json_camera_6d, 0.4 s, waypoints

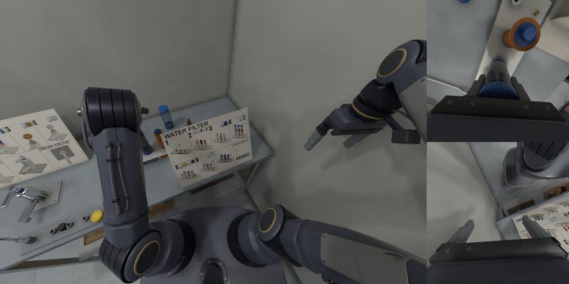R 336 8 414, 0 59 80, -100 6 -4, 110. L -373 -8 730, -1 60 80, 67 60 -44, 57. Base. Camera 719, 0 -59 -80
{"right": {"position": [0.336, 0.008, 0.414], "rotation": [0.071, 0.802, -0.593, -0.997, 0.057, -0.044], "gripper": 0.110}, "left": {"position": [-0.373, -0.008, 0.730], "rotation": [0.745, -0.532, 0.403, 0.667, 0.601, -0.440], "gripper": 0.057}, "base": [0.000, 0.000, 0.000]}

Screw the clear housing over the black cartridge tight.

{"right": {"position": [0.336, 0.008, 0.414], "rotation": [0.071, 0.802, -0.593, -0.997, 0.058, -0.042], "gripper": 0.110}, "left": {"position": [-0.372, -0.008, 0.730], "rotation": [0.984, 0.142, -0.105, -0.177, 0.792, -0.584], "gripper": 0.053}, "base": [0.000, 0.000, 0.000]}
